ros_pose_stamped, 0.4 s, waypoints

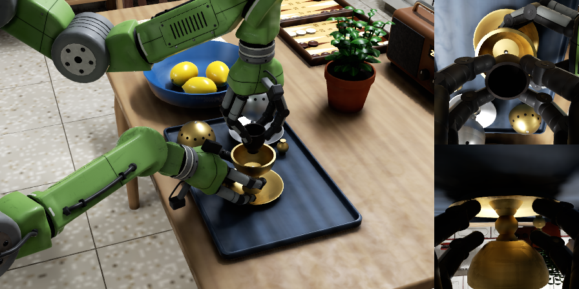R 490 57 37, 77 27 -58, -34 94 0, 49, tips 19 -32 147, 18 33 147, -18 32 147, -18 -33 147. L 506 62 145, 0 0 -100, -99 -14 0, 22, tips 19 20 145, 18 -18 145, -18 -19 145, -18 20 145. Camera 267 -811 754, 16 80 -58, 98 -20 -1
right_pose: {position: {x: 0.4903, y: 0.0568, z: 0.0372}, orientation: {x: -0.151, y: 0.876, z: 0.079, w: 0.451}}
right_gripper: {position: 0.0488}
right_thumb: {thumb_x: 0.0187, thumb_y: -0.0320, thumb_z: 0.1466}
right_index: {index_x: 0.0184, index_y: 0.0328, index_z: 0.1467}
right_middle: {middle_x: -0.0184, middle_y: 0.0324, middle_z: 0.1468}
right_ring: {ring_x: -0.0184, ring_y: -0.0328, ring_z: 0.1468}
left_pose: {position: {x: 0.5061, y: 0.0625, z: 0.1449}, orientation: {x: -0.755, y: 0.655, z: 0.002, w: 0.000}}
left_gripper: {position: 0.0221}
left_thumb: {thumb_x: 0.0189, thumb_y: 0.0196, thumb_z: 0.1453}
left_index: {index_x: 0.0184, index_y: -0.0185, index_z: 0.1452}
left_middle: {middle_x: -0.0184, middle_y: -0.0186, middle_z: 0.1452}
left_ring: {ring_x: -0.0184, ring_y: 0.0195, ring_z: 0.1454}

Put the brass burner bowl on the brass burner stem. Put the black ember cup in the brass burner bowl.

right_pose: {position: {x: 0.4889, y: 0.0547, z: 0.0273}, orientation: {x: -0.151, y: 0.879, z: 0.076, w: 0.446}}
right_gripper: {position: 0.0614}
right_thumb: {thumb_x: 0.0188, thumb_y: -0.0360, thumb_z: 0.1476}
right_index: {index_x: 0.0184, index_y: 0.0413, index_z: 0.1484}
right_middle: {middle_x: -0.0184, middle_y: 0.0327, middle_z: 0.1468}
right_ring: {ring_x: -0.0184, ring_y: -0.0327, ring_z: 0.1468}
left_pose: {position: {x: 0.5084, y: 0.0611, z: 0.1119}, orientation: {x: -0.755, y: 0.656, z: 0.002, w: 0.001}}
left_gripper: {position: 0.0070}
left_thumb: {thumb_x: 0.0182, thumb_y: 0.0089, thumb_z: 0.1414}
left_index: {index_x: 0.0184, index_y: -0.0019, index_z: 0.1386}
left_middle: {middle_x: -0.0184, middle_y: -0.0028, middle_z: 0.1391}
left_ring: {ring_x: -0.0184, ring_y: 0.0019, ring_z: 0.1384}
